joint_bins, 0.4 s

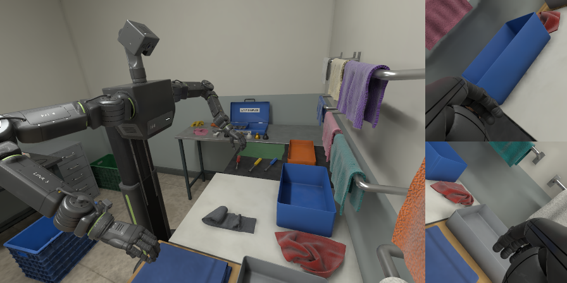R joints 73 109 -112 113 -25 7 99, 358 -462 1002, 25 7 -97, 93 25 26, 60, tips 12 3 104, 17 76 105, 3 76 105, -11 77 102, -24 77 91. L joints 71 82 -112 128 6 -31 74, 409 270 972, 16 -6 -99, -93 34 -17, 36, tips 13 -15 105, 18 -64 105, 4 -64 105, -11 -64 102, -23 -65 92. Torso joints 857. Base. Camera 701 -718 1447, -38 84 -38, 92 38 -9

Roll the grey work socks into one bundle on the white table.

130 129 123 137 129 117 127 232 128 123 128 128 134 128 128 134 128 128 133 128 128 133 125 128 128 128 128 128 128 128 114 128 128 128 128 128 128 128 128 128 128 128 128 128 128 128 128 128 128 128
